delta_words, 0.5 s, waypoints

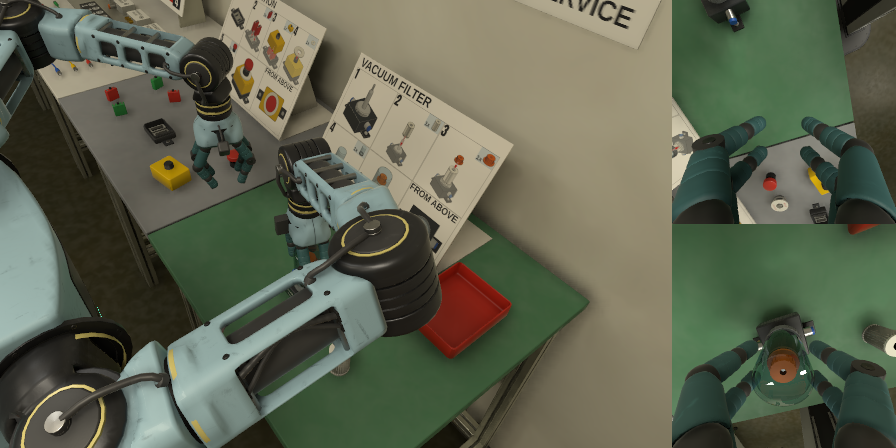R -33 666 573, 0 100 0, 34 0 -94, 52, tips 19 -34 131, 19 34 131, -19 34 131, -19 -34 131. L -196 599 734, 0 100 0, -96 0 -30, 36, tips 19 26 131, 19 -26 131, -19 -26 131, -19 26 131. Base. Camera 762, 2 71 71, 100 -2 0

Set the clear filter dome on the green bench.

R right 1 away 1 cw 54 close 11t500507499i500490499m500490499r500510499 L right 0 close 1t500500500i500500500m500500500r500500500 B500500500
